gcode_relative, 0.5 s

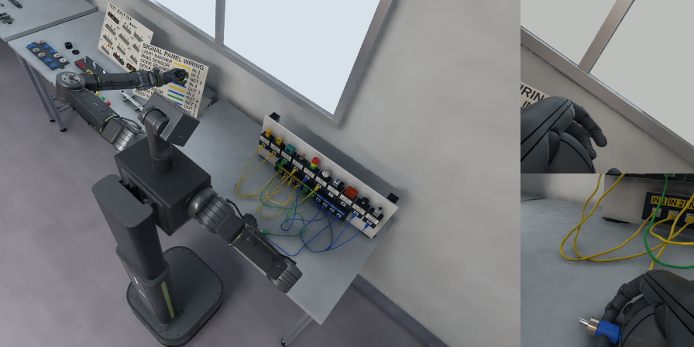R 319 -138 -2, -6 58 -81, 98 17 5, 3, tips 15 26 90, 17 47 92, 5 37 56, -8 34 50, -18 34 45. L 506 400 389, 56 -79 -26, -82 -58 0, 14, tips 14 -21 91, 14 -58 91, 5 -37 62, -8 -33 56, -18 -33 50. Base. Camera -316 -571 1390, 52 31 -79, 65 -75 13

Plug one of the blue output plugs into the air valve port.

T1 G91 G1 X0.8 Y-1.5 Z19.0 A0.0 B0.0 C0.0 S0.0
T1 M100 (thumb) 0.2 2.1 -0.2
T1 M100 (middle) 0.0 1.1 -3.1
T1 M100 (ring) 0.1 0.9 -2.3
T1 M100 (little) -0.1 1.0 -1.0
T2 G91 G1 X0.0 Y0.0 Z0.0 A0.0 B0.0 C0.0 S14.3
